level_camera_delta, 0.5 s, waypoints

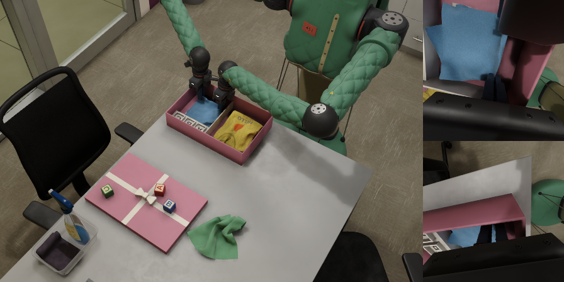R -34 1535 1449, 2 99 -13, 56 10 82, 9. L 55 1535 1389, -13 99 -3, 55 10 83, 3. Base. Camera 2324, 1 79 61, 100 -1 0

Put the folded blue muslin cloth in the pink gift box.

R503501504503500498497 L502501504503500498497 B500500500
